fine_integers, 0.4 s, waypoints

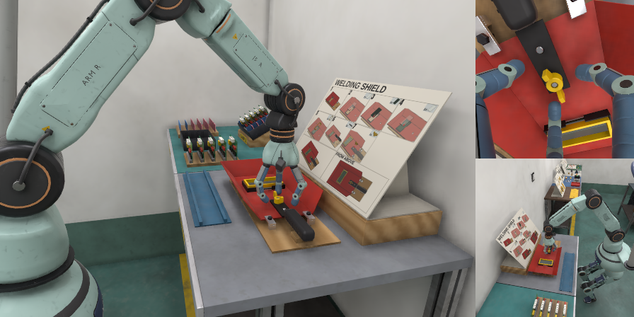R 490 -6 45, 0 0 -100, -38 93 0, 62, tips 0 -47 147, 31 18 147, -31 18 147. Base. Camera 29 -589 390, 48 82 -32, 87 -50 1
48974,-619,4495,6047,-30810,-48,6223,0,-4680,14704,3057,1755,14693,-3060,1758,14675,0,0,0

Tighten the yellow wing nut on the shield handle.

48975,-622,4095,6041,-30810,-3,4245,0,-3520,14611,2125,1218,14490,-2108,1214,14472,0,7,0
